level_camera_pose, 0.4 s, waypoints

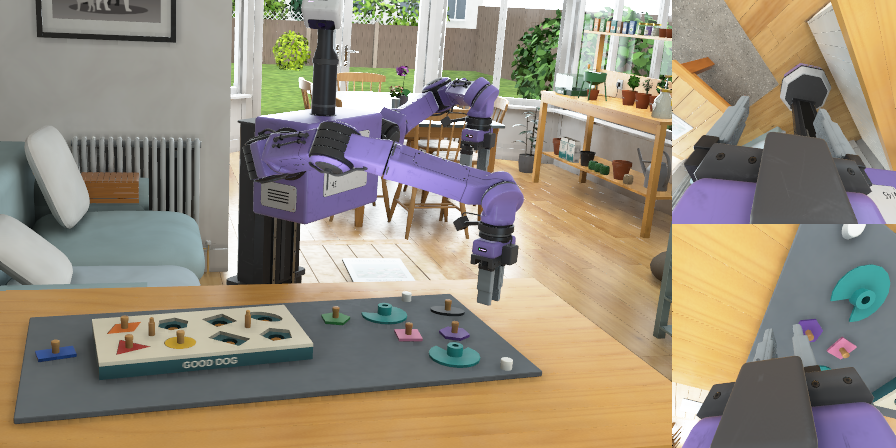R 336 560 1561, 0 100 0, -62 0 -78, 26. L 387 430 2145, 0 100 0, -56 0 -83, 94. Base. Camera 658, 1 26 96, 100 -5 0
R584640640500600500438500422026 L597607786500600500444500417094 B500500500

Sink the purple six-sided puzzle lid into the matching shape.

R584640641500600500438500422026 L597607787500600500444500417094 B503499432
